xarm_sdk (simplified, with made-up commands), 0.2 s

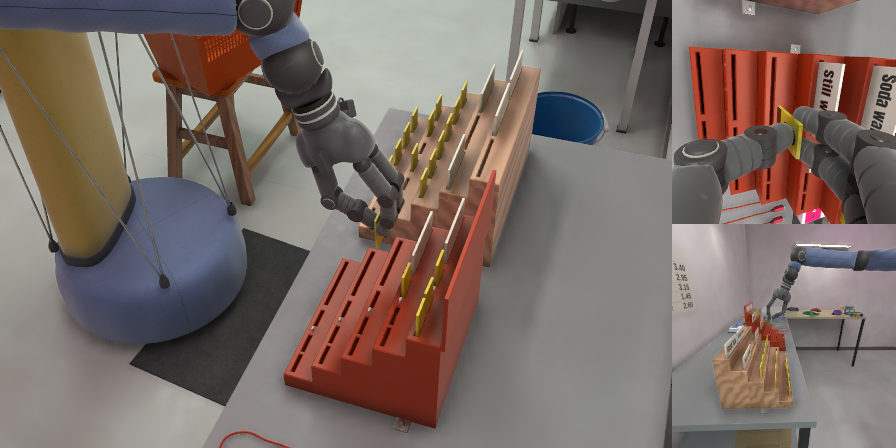R 791 -755 206, 39 -6 -92, 91 -16 39, 0, tips 0 -3 173, 15 17 180, -15 17 180. Base. Camera 937 -1644 1054, -16 71 -69, 98 18 -4
arm.set_servo_cartesian([791.0, -755.3, 206.3, 156.9, -0.4, 80.1])
arm.set_gripper_position(0)
arm.move_thumb(0.0, -2.7, 172.7)
arm.move_index(15.2, 17.0, 180.1)
arm.move_middle(-15.2, 17.1, 180.1)
base.move(0.0, 0.0, 0.0)

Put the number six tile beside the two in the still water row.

arm.set_servo_cartesian([798.5, -811.4, 221.4, 156.2, -0.1, 79.6])
arm.move_thumb(0.0, 4.0, 169.4)
arm.move_index(15.2, 6.2, 176.2)
arm.move_middle(-15.2, 6.3, 176.2)
